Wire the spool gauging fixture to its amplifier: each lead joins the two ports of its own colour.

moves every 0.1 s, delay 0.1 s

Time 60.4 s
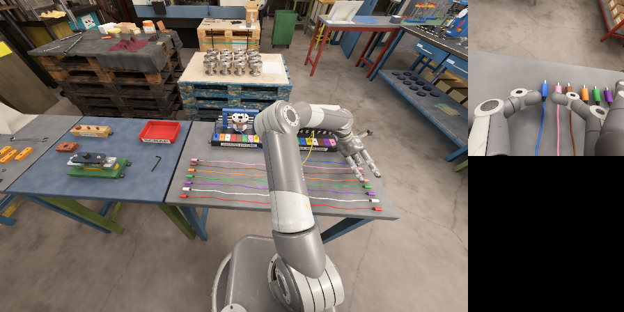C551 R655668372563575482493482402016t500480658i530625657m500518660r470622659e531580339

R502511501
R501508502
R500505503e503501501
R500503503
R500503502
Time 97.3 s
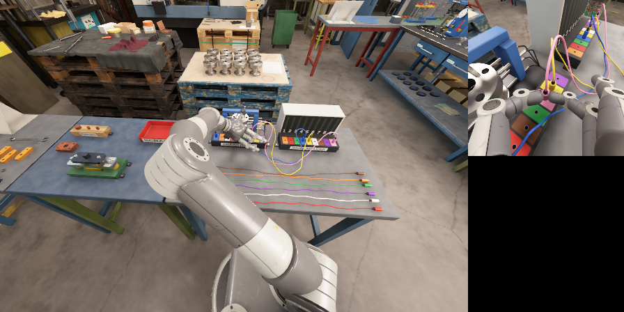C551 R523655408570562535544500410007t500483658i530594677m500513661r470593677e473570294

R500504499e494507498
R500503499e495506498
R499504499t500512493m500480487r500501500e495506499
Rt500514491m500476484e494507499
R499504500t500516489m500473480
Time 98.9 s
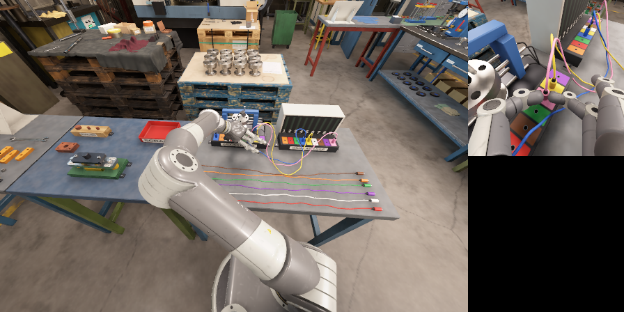C551 R523656408571562535544500410007t500483658i530594677m500513661r470595676e468577292

R500508499e495508500
R500507500e495508500
R500506500e495508499
R500507500e496508500
Re497506500
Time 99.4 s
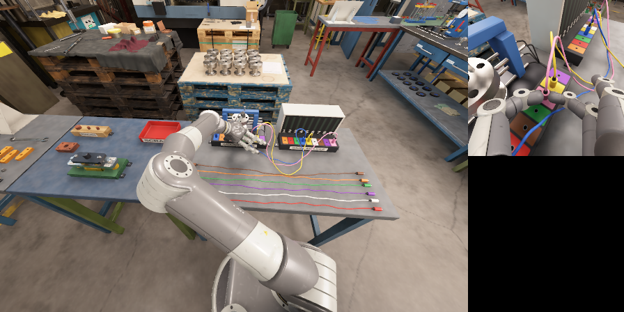C551 R523657408571562535544501410007t500483658i530594677m500513660r470595676e465580292

hold
hold
hold
R500506500500501501500t500512493m500480488
R500504500t500500501m500499500e497505499
R500503500t500498500m500501500e495508498
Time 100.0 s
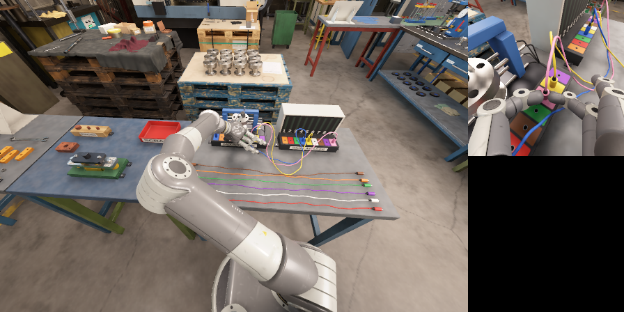C551 R522657408570562535544501410007t500483659i530594677m500513661r470595676e464581291

Rt500497500m500503500e495508498
R501499500t500495500m500504500
R499496499i500509496m500505500r500509496e496504497
R494492497t500498500i500517491r500517491e494505493
R490487495t500500499i500519489r500519489e495501490
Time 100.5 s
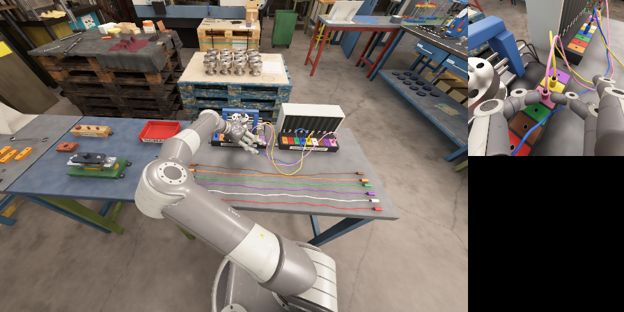C551 R521656407570562535544501410017t500479659i530602673m500518661r470603673e462584289

R489481494i500515490r500515490e499494490
R490475495i500513490r500512491
R495469498i500511491m500499500r500510492
R500462500r500507494
R503452501
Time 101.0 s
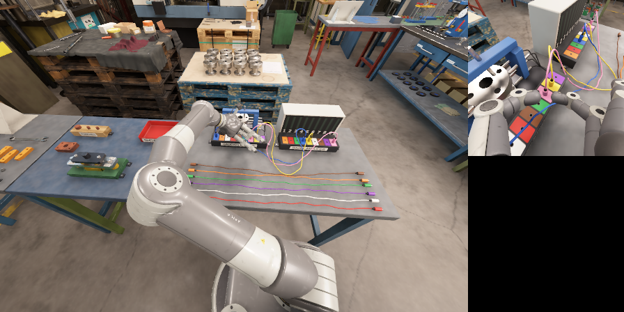C551 R518641405570562535544501410016t500479658i530623659m500519661r470623658e463578284

R502445501499500501500
R495447498498502507500i500501499r500502498
R488456494496505513500r500503497
R482474491495507518500
R477492489494508521500
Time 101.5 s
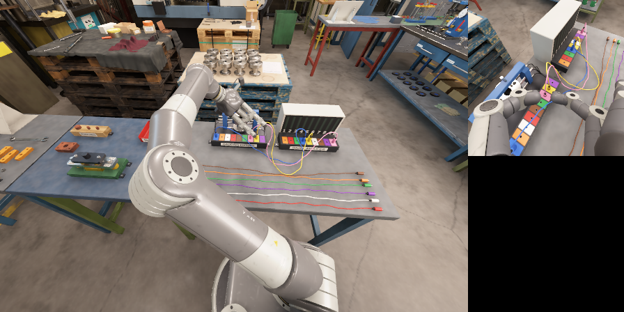C551 R513617403560575527538504408016t500479658i530624657m500518660r470622659e474563285

R474501488493509523500
R475503488493509523500
R475504488494508524500
R475504487494508524500
R475503487493508524500
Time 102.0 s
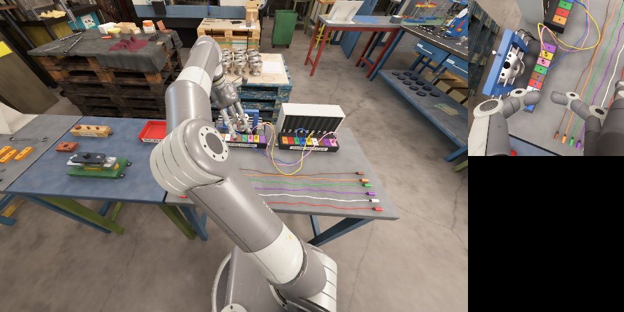C551 R498618396525596511521505402016t500479658i530624657m500518660r470622659e485555289

R475504487493508524500
R475505487493508524500
R475504487493508524500
R475504487493508523500
R475505487493508523500
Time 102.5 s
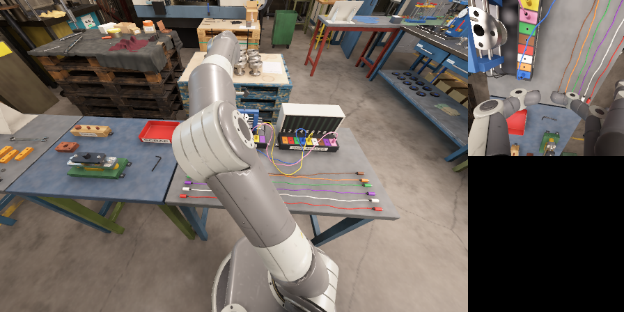C551 R485619389487599499506500400016t500479658i530624657m500518660r470622659e493550291

R474508486493508524500
R473511485494508524500
R470521484494508523500
R465531481494508521500
R466542482495506516500
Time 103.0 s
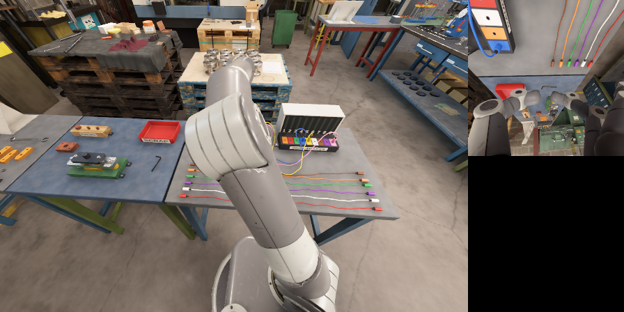C551 R466628380444582493493487401016t500479658i530624657m500518660r470622659e498546289

R469549484497504511500
R474551486498502506500e487511506
R478549488499501503500e487512507
R483542490
R488533492
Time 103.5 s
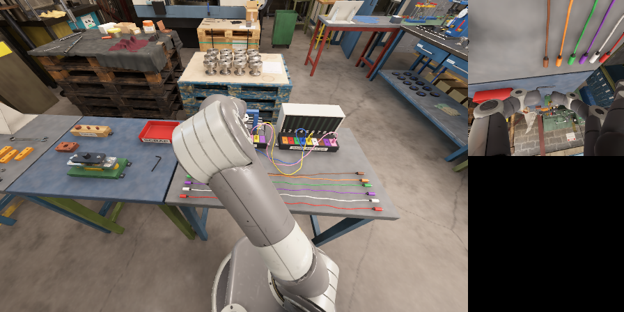C551 R453652373434575492491482402016t500479658i530624657m500518660r470622659e491552292

R492522495
R496513497
R498505498
R499501499
hold
